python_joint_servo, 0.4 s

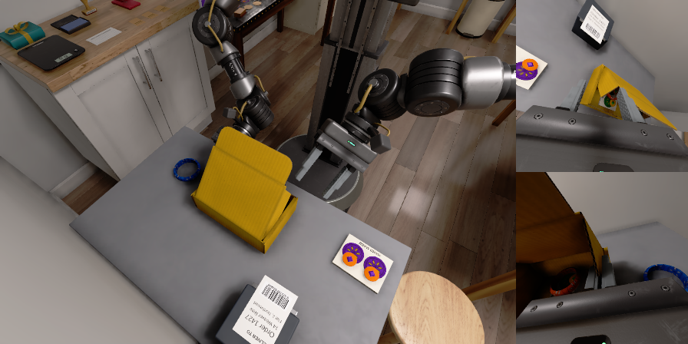R joints 46 9 -110 68 64 -53 -125, 643 -68 85, 97 0 -22, 0 -100 1, 3. L joints 65 42 -87 113 -36 -54 -33, 591 179 181, 71 -20 -67, 15 -89 43, 58. Torso joints 843. Base. Camera 895 260 640, -47 -34 -82, -57 82 -2
right.servo_j([0.800, 0.158, -1.921, 1.193, 1.111, -0.932, -2.185])
right.gripper.move(0.003)
left.servo_j([1.133, 0.738, -1.523, 1.979, -0.621, -0.939, -0.583])
left.gripper.move(0.058)
torso.move(0.843)
base.move(0.000, 0.000, 0.000)

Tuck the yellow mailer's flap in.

right.servo_j([0.800, 0.162, -1.915, 1.191, 1.090, -0.928, -2.171])
right.gripper.move(0.005)
left.servo_j([1.253, 0.592, -1.399, 1.869, -1.088, -0.838, 0.051])
